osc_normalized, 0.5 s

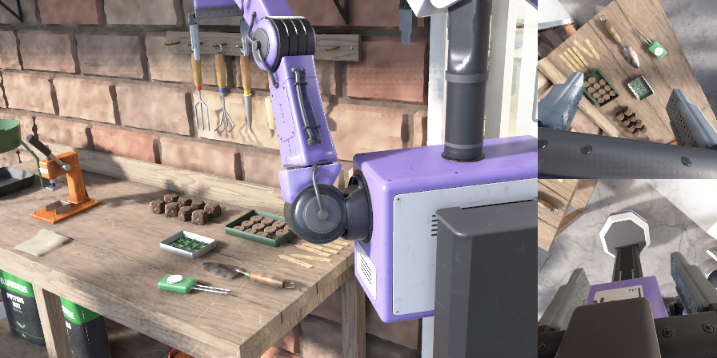R 415 -89 595, 0 0 -100, 0 -100 0, 94. L 466 356 595, 0 0 -100, 0 100 0, 94. Camera -827 431 770, 93 -11 -34, -15 -99 -7

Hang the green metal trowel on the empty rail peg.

[0.000, 0.000, 0.000, 0.000, 0.000, 0.000, -1.00, 0.169, 0.053, -0.482, -0.083, 0.092, 0.101, -1.00]
